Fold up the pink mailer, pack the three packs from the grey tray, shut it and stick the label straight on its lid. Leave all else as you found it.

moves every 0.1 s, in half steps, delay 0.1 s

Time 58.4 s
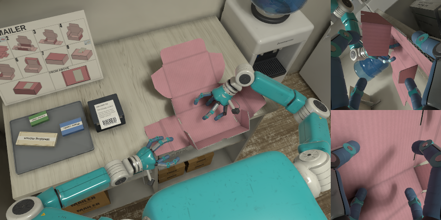C557 R549747408444579476420457542093t500447623i553500624m500553623r447500623e642725391 L508748362584517551491598483092t500553623i553500623m500447623r447500623e408714294

L472502538
L486498526500502500500
Rt500490499
hold
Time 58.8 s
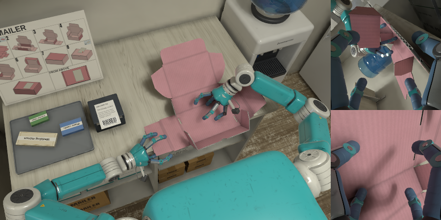C557 R549747408444579476420457542093t500447623i553500624m500553623r447500623e642725391 L504748367585515551491598485092t500552623i553500623m500447623r447500623e408707300

hold
L505460507494498500500
L509420512488498502500
L519408521484498504500
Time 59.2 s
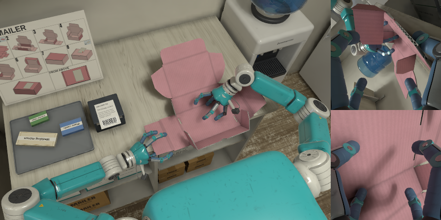C557 R549747408444579476420457542093t500447623i553500624m500553623r447500623e642725391 L505740368584518551490598481093t500553623i553500623m500447623r447500623e408702299

L530414529484498504500
L541424536486498503500
L552434540486498503500
Rt500491498 L565450542484496504500
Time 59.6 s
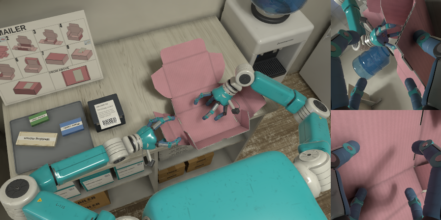C557 R549747408444579476420457542093t500447623i553500624m500553623r447500623e642725391 L513724375583527549488594469094t500554623i553500623m500447623r447500623e411699308

L576466542486496503500t500498500
L582484542489496504500t500498500
Rt500491499 L584502541490498508500
L584524541492498507500t500497501
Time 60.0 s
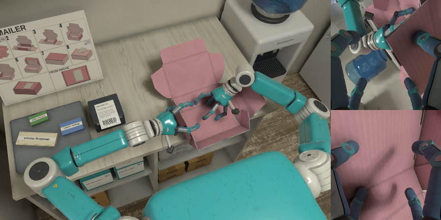C557 R549747408444579477421456542093t500446622i553500624m500553623r447500623e642725391 L531719384581535548484591462094t500555623i553500623m500447623r449500623e423707326

L571532535495498504500t500496501r497500500e564532557
Rt500492500 L514508510
L453472483t500495501r494500500
Rr485500497 L423452471t500494501r494500499
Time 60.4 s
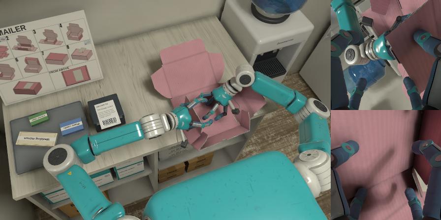C557 R549747408444579477421456542093t500446622i553500624m500553623r447500623e642725391 L534719385579538547481590460093t500554623i553500623m500447623r449500624e426705330

L416446470499498498500
L419444471t500499500r500500499
Rt500493500r485500498 L430448473496498501500t500502500r501500500
L483478478477494513500e496438491
